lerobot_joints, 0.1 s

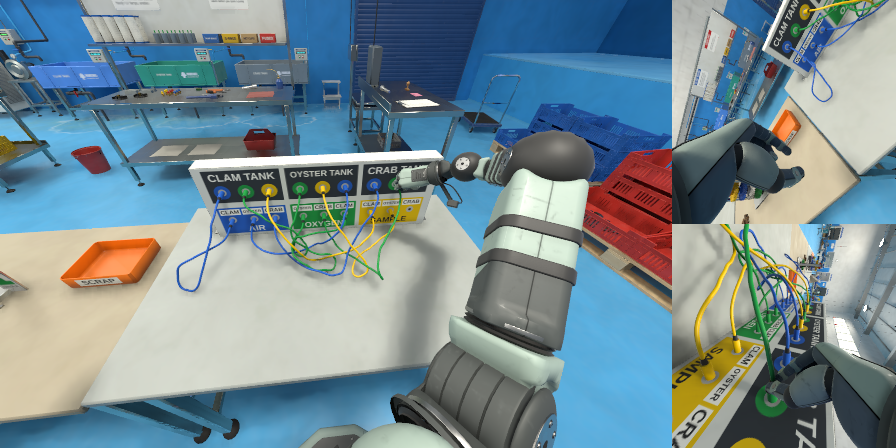R joints 151 42 -51 74 -66 -20 -91, 496 -557 993, 65 -30 -70, 49 87 9, 0, tips 17 32 104, 15 46 106, 5 38 52, -9 36 47. L joints 170 -13 -38 113 -46 -24 -25, 461 283 1081, 9 18 -98, -91 41 -1, 11, tips 13 -23 104, 13 -56 105, 6 -36 63, -8 -34 56. Torso joints 629. Base. Head -35 41. Camera 114 -44 1370, 62 -43 -66, -57 -82 0
{"right_j1.pos": 150.9, "right_j2.pos": 42.2, "right_j3.pos": -51.4, "right_j4.pos": 74.2, "right_j5.pos": -66.2, "right_j6.pos": -20.2, "right_j7.pos": -90.8, "right_grip.pos": 0, "right_thumb_x.pos": 16.6, "right_thumb_y.pos": 31.8, "right_thumb_z.pos": 104.3, "right_index_x.pos": 14.6, "right_index_y.pos": 45.8, "right_index_z.pos": 105.7, "right_middle_x.pos": 5.4, "right_middle_y.pos": 37.6, "right_middle_z.pos": 52.5, "right_ring_x.pos": -8.8, "right_ring_y.pos": 35.9, "right_ring_z.pos": 47.4, "left_j1.pos": 170.3, "left_j2.pos": -13.4, "left_j3.pos": -38.4, "left_j4.pos": 113.3, "left_j5.pos": -46.0, "left_j6.pos": -23.7, "left_j7.pos": -25.3, "left_grip.pos": 13, "left_thumb_x.pos": 12.6, "left_thumb_y.pos": -22.8, "left_thumb_z.pos": 104.2, "left_index_x.pos": 12.6, "left_index_y.pos": -55.9, "left_index_z.pos": 105.4, "left_middle_x.pos": 5.7, "left_middle_y.pos": -36.3, "left_middle_z.pos": 62.6, "left_ring_x.pos": -8.2, "left_ring_y.pos": -33.9, "left_ring_z.pos": 55.6, "t1.pos": 628.6, "forward.pos": 0.0, "left.pos": 0.0, "turn_left.pos": 0.0, "pan.pos": -35.1, "tilt.pos": 41.4}

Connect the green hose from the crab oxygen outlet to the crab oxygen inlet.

{"right_j1.pos": 149.7, "right_j2.pos": 43.1, "right_j3.pos": -50.0, "right_j4.pos": 72.3, "right_j5.pos": -65.1, "right_j6.pos": -19.6, "right_j7.pos": -90.7, "right_grip.pos": 0, "right_thumb_x.pos": 17.9, "right_thumb_y.pos": 66.0, "right_thumb_z.pos": 83.9, "right_index_x.pos": 21.1, "right_index_y.pos": 11.4, "right_index_z.pos": 82.2, "right_middle_x.pos": 5.4, "right_middle_y.pos": 37.6, "right_middle_z.pos": 53.2, "right_ring_x.pos": -8.8, "right_ring_y.pos": 35.9, "right_ring_z.pos": 47.3, "left_j1.pos": 170.0, "left_j2.pos": -13.5, "left_j3.pos": -38.0, "left_j4.pos": 112.8, "left_j5.pos": -45.9, "left_j6.pos": -23.7, "left_j7.pos": -24.8, "left_grip.pos": 14, "left_thumb_x.pos": 12.1, "left_thumb_y.pos": -23.2, "left_thumb_z.pos": 104.2, "left_index_x.pos": 12.5, "left_index_y.pos": -56.0, "left_index_z.pos": 105.4, "left_middle_x.pos": 5.7, "left_middle_y.pos": -36.4, "left_middle_z.pos": 62.7, "left_ring_x.pos": -8.3, "left_ring_y.pos": -33.8, "left_ring_z.pos": 55.0, "t1.pos": 628.6, "forward.pos": 0.1, "left.pos": -0.1, "turn_left.pos": 0.0, "pan.pos": -35.1, "tilt.pos": 41.4}
